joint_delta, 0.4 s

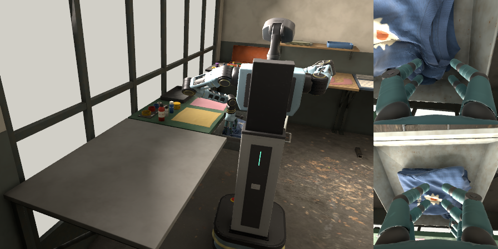R joints 99 22 -116 105 -91 63 90, 421 -32 810, 6 5 -100, -99 13 -6, 22, tips 19 -19 132, 19 19 131, -19 19 131, -19 -19 131. L joints 39 64 -81 124 43 -66 53, 337 206 685, 14 -6 -99, -96 25 -15, 52, tips 19 35 132, 19 -34 131, -19 -34 131, -19 34 131. Torso joints 634. Base. Camera -1498 42 1512, 88 23 -40, 27 -96 3

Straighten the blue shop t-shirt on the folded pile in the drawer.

R519552494561448466534493t500503499i500496500m500496500r500503500 L515562537579548482542501t500500500i500499500m500499500r500501500 B500500500
